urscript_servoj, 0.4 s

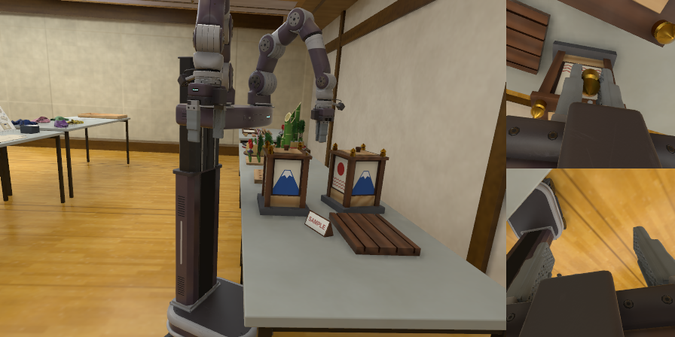R joints 60 26 4 117 0 33 -60, 239 -500 349, 0 0 -100, 0 -100 0, 94. L joints -15 15 30 111 -2 23 -123, 374 109 301, 1 1 -100, -66 75 0, 21. Torso joints 875. Base. Camera 687 -1143 443, -43 88 -22, 89 45 5
servoj([1.0491, 0.4608, 0.0614, 2.0379, -0.0024, 0.5820, -1.0472]) # right
rq_move(0) # right
servoj([-0.2539, 0.2656, 0.5250, 1.9353, -0.0268, 0.4050, -2.1436]) # left
rq_move(199) # left
set_torso([0.875])
set_base([0.000, 0.000, 0.0000])

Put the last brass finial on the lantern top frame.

servoj([1.0485, 0.4586, 0.0616, 2.0403, -0.0013, 0.5819, -1.0476]) # right
servoj([-0.5350, 0.3222, 0.5298, 1.8823, 0.0099, 0.3944, -2.4141]) # left
rq_move(255) # left
